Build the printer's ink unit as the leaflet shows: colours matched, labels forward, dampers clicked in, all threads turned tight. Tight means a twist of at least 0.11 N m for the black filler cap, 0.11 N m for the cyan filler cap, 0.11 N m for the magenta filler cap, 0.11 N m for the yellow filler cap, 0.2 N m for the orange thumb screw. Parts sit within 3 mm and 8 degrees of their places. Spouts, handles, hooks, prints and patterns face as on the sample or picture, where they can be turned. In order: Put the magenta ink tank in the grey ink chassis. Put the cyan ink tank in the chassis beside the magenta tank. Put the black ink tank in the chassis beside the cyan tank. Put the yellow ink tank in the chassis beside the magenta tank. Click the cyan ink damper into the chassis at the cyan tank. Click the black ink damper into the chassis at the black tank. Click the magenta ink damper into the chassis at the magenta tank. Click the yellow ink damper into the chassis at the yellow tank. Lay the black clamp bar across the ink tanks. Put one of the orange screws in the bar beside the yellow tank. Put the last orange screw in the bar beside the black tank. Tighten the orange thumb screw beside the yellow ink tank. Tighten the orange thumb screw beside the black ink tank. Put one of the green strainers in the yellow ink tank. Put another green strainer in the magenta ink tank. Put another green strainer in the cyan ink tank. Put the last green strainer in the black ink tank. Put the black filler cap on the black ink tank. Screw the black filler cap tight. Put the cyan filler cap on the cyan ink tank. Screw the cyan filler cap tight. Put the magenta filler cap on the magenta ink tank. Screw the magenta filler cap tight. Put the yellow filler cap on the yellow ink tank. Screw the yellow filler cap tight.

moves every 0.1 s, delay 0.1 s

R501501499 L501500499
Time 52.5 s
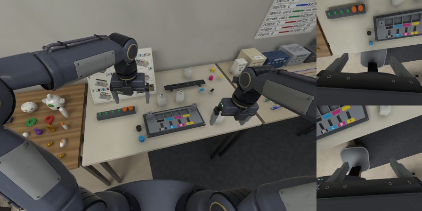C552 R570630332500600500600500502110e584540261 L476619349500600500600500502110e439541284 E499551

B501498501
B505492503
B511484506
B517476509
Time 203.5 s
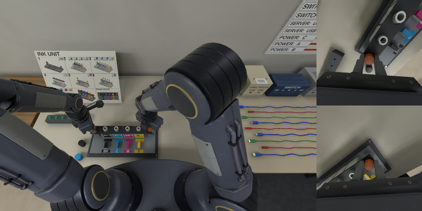C558 R492670324500600500574500433025e515548286 L423670324500600500529500404025e418545284 E500557

R500501499500556500500 L501501499500556500500
R500501499500556500500 L501501499500556500500
R500501499500555500500 L501501499500555500500
R500501499500556500500 L501501499500557500500
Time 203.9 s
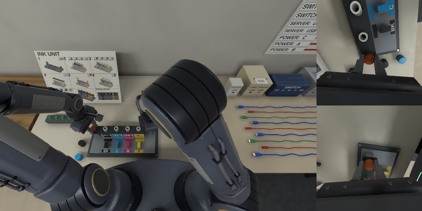C558 R492670324500600500504500400025e507550279 L423670324500600500452500412025e414547282 E500557

R500501499500556500500 L501501499500557500500
R500501499500557500500 L501501499500557500500
R500501499500543500500 L501501499500543500500
R501501499500521500500 L501501499500521500500
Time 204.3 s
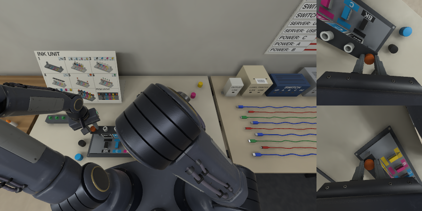C558 R491670324500600500433500426026e499554273 L423670324500600500404500471026e411548281 E500557

R501501499
hold
hold
hold
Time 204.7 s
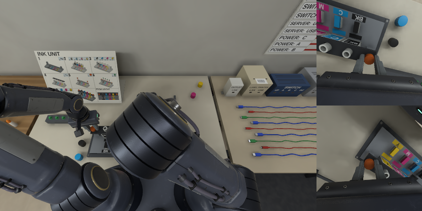C558 R491670325500600500425500433025e499554272 L423670324500600500402500481025e411548281 E500557

R501501499500506500500
R501501499500510500500
R501501499500508500500
R501501498500504500500
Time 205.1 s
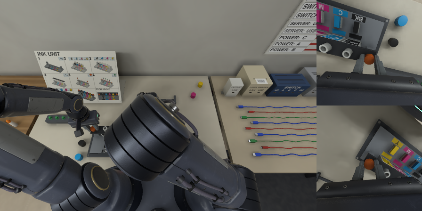C558 R491670325500600500421500439025e498555272 L423670324500600500402500481025e411548281 E500557

hold
hold
R501501498500501500510 L501501499500500500510
hold
hold
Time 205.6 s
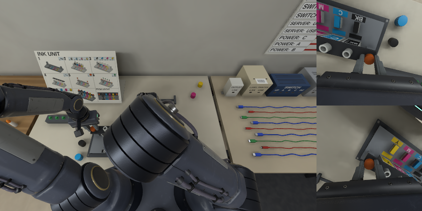C558 R491670324500600500420500440025e498555271 L423670324500600500402500482025e411548281 E500557

R501501499500501500500
R501501500500488500500 L501497500
R501501500500466500500 L501489500
R501500499500448500500 L498480501500499500500
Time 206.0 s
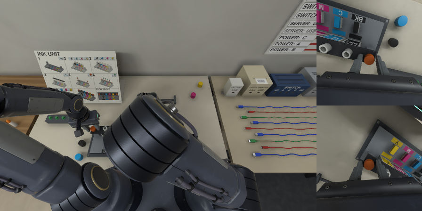C558 R492670324500600500427500431035e500553273 L423670324500600500402500481035e412547280 E500557

R501500499500442500500 L492474503500495500500
R501501499500442500500 L482481509500490500489
R501501499500442500500 L471495515500486500500
R501501500500441500500 L463508518500483500500
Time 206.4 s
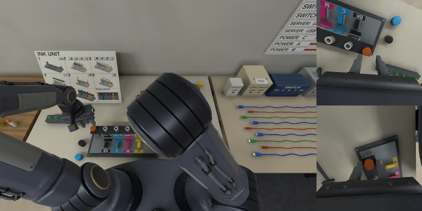C558 R491670324500600500500500400035e508549281 L417661327500600500404500472035e412546276 E500557

R501501500500442501500 L462513519500482501500
R501500499500442500500 L462514519500481501500
R501500499500441500500 L463515519500481501500
R501496499500454500500 L464516518501482500500
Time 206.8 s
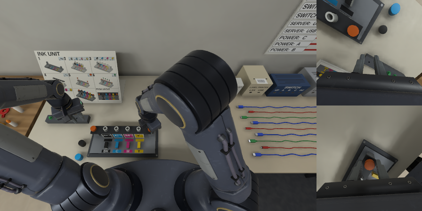C558 R491670324500600500574500433035e517547288 L402666335500600499414500448024e406552283 E500557

R501487499500476500500 L464517518501482501500
R507479499500490500500 L465517518501482501500
R518475502500491500500 L466518517500482501500
R530479504500486500500 L472516514500485500500
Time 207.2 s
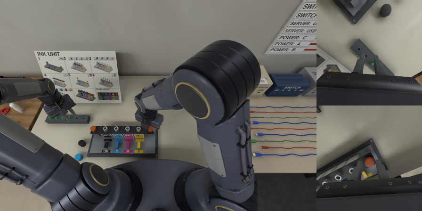C558 R493664325500600500593500463035e526543287 L386673343500600500431500428024e400560291 E500557

R538486505500482500500 L482513509500490500500
R542491506500480500500 L490509504501494501500
R543493506499480500500 L497504502
R543494506500480499500
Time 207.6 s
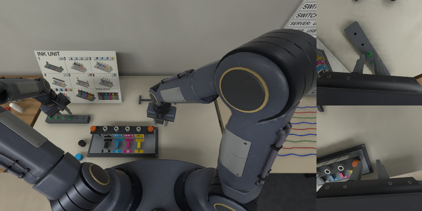C558 R508658327499600500599501488035e542539287 L379678346500600500441500419024e398564294 E500557

R543495506500481499500 L501500499500500500500
R543496507500480500500
R544496507500480500500
R544496507500480500500
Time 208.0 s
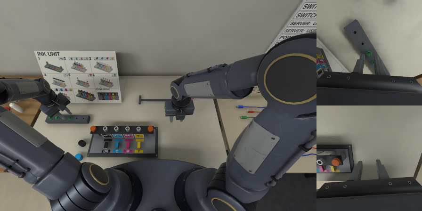C558 R526655331499600500599501517035e555538286 L379678346500600500441500419024e398564294 E500557

R543495506500480499500
R542496506500480499500
R544496507501479500500
R544497507501479500500
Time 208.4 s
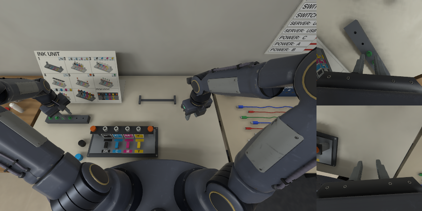C558 R543653334500600500590500544035e566539283 L379678346500600500441500419024e398564294 E500557

R542497506500480500500
R537497505500483499500
R527498504500488499500
R516499502500492499500
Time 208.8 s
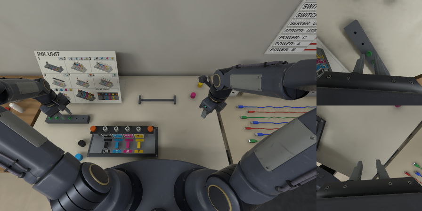C558 R559652337500600500575500566035e572539281 L379678346500600500441500419024e397564294 E500557

R507501500
R502501499
hold
hold
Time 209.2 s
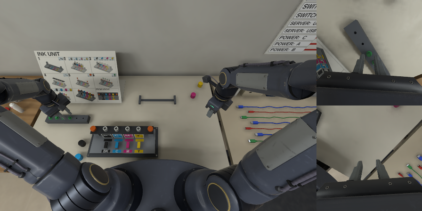C558 R562651337500600500572500569035e573540281 L379678346500600500441500419024e398564294 E500557

L501506499
L501511499
L501515499
L501513500
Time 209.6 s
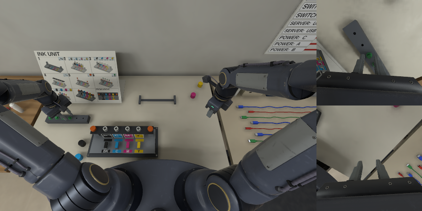C558 R562651337500600500572500569035e573540281 L379682346500600500441500419024e397566296 E500557

L501509499
L500503499
hold
L500500499500500500476
hold
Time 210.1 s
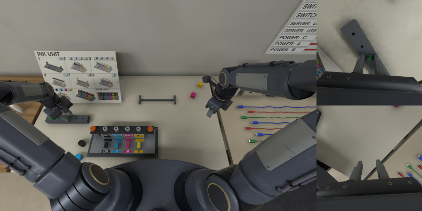C558 R562651337500600500572500569035e573540281 L379684346500600500441500419024e396568296 E500557

hold
hold
hold
hold
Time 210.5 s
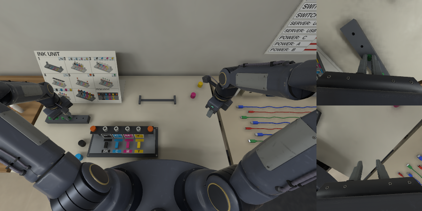C558 R562651337500600500572500569035e573540281 L379684346500600500441500419010e396568296 E500557

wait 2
L501492499
L502483499
L509472498
L519466495500501500500
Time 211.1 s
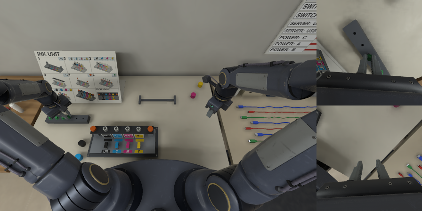C558 R562651337500600500572500569035e573540281 L380678346500600500441500419010e398564294 E500557

L535469492500502500500
L548477488500503500500
L555484486500503500500
L556486486500503500500
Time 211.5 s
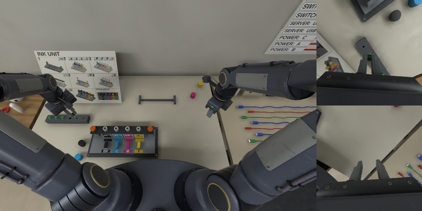C558 R562651337500600500572500569035e573540281 L398667342500600500438500421010e406553287 E500557

L557487486
L557488486500503499500
L557489486500503499500
L556490486499503500500
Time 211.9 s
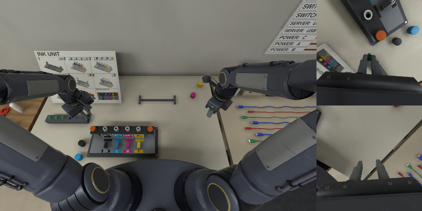C558 R562651337500600500572500569035e573540281 L421661337500600500435500424010e414547283 E500557

L558491486499503500500
L558492486500503499500
L558493486500503499500
L558494486500503499500
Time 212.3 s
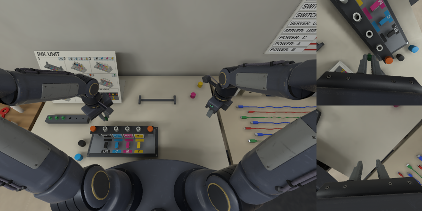C558 R562651337500600500572500569035e572540281 L445657332500600500432500427010e420544282 E500557

L558496485500503500500
L556498486500502500500
L552502487500502499500
L546506489500502499500
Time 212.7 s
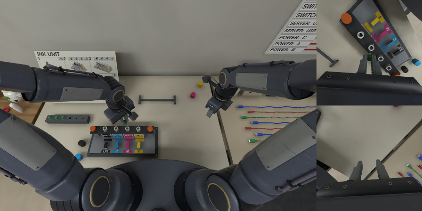C558 R562651337500600500572500569035e572540281 L468656326499600500429500429010e427544289 E500557

L532510492500502499500
L518511495
L507509497
L502504498500500500500
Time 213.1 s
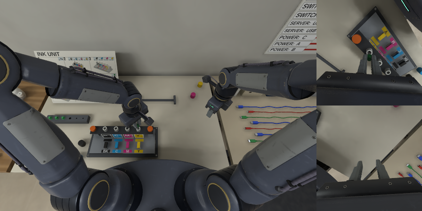C558 R562651337500600500572500569035e572540281 L477660324500600500428500430010e432545295 E500557

hold
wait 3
L499501500
L498501500
hold
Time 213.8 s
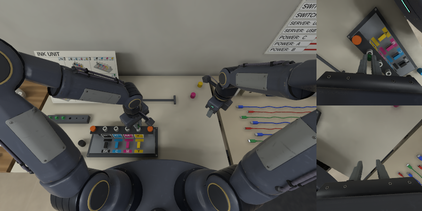C558 R562651337500600500572500569035e572540281 L477660324500600500428500430010e432545295 E500557

hold
hold
L500502499
L499503498499500500500
L499505498
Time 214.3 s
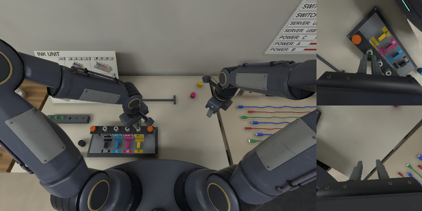C558 R562651337500600500572500569035e572540281 L477660324500600500428500430010e432545296 E500557

L499506499
L500507499
L500507499
L500506499500500500500
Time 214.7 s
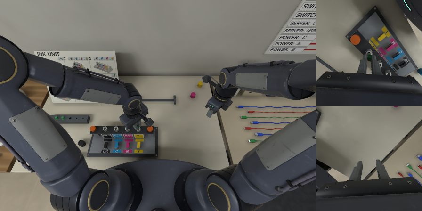C558 R562651337500600500572500569035e572540281 L477663324500600499428499430010e433546298 E500557

L500506499
L500507499
L500507499
L499507499
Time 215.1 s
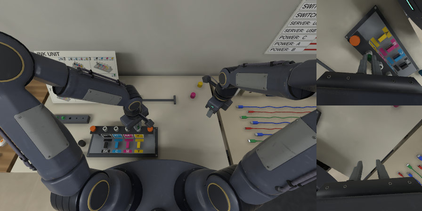C558 R562651337500600500572500569035e572540281 L477665324500600499428499430010e434547300 E500557

L499506499500500500512
L500505499
hold
hold
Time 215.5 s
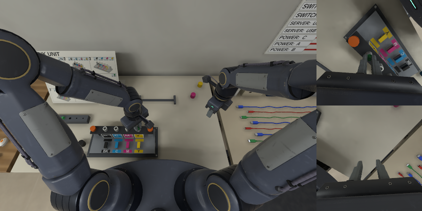C558 R562651337500600500572500569035e572540281 L477667324500600499428499430010e434548301 E500557

hold
hold
hold
hold
L499491499
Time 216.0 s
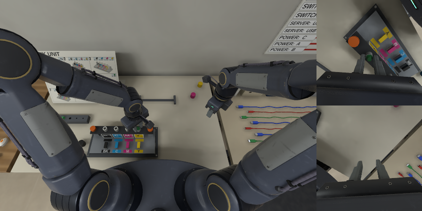C558 R562651337500600500572500569035e572540281 L477667324500600498428499430022e434548301 E500557

L496482500500498500500
L479479504500493500500
L459483508500489500503
L447491510501486500500
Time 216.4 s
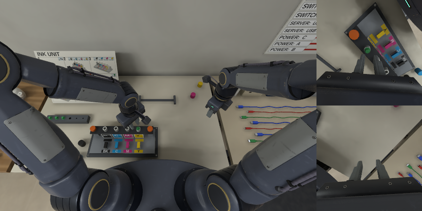C558 R562651337500600500572500569035e572540281 L468659326500600498434499425022e427545292 E500557

L443497511501485500500
L443502511500485501500
L442504512500485501500
L443506512500485501500
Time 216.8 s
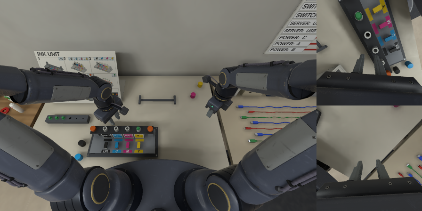C558 R562651337500600500572500569035e572540281 L445659331500600499452499412025e420544284 E500557

L443507511500485500500
L444507511501485500500
L442508511501485501500
L443510511500485501500
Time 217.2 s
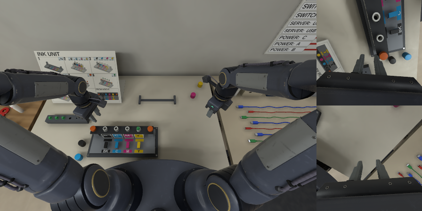C558 R562651337500600500572500569035e573540281 L421662336500600499472500404025e415546283 E500557

L443511511500485501500
L444511512501485500500
L444512511501485500500
L444514511501485501500
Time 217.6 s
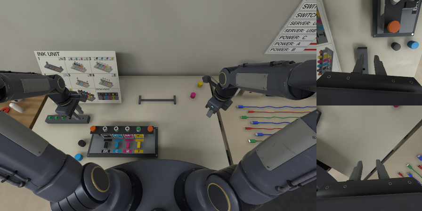C558 R562651337500600500572500569035e573540281 L398666340501600500494500400025e409552287 E500557

L445516511500485501500
L446518511500485501500
L450520510501486500500
L464520507501489500500
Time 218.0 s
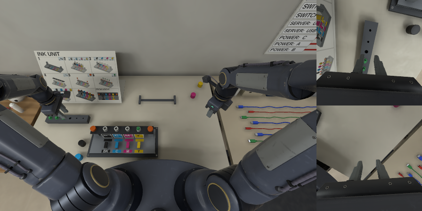C558 R562651337500600500572500569035e573540281 L376673345500600500515500401025e400561294 E500557

L478518504500493501500
L492510502500496501500
L498503500
hold
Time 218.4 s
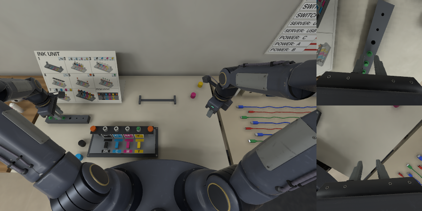C558 R562651337500600500572500569035e573540281 L370678346500600500522500402025e398566297 E500557

L501500499
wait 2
L502500499
hold
L502500499
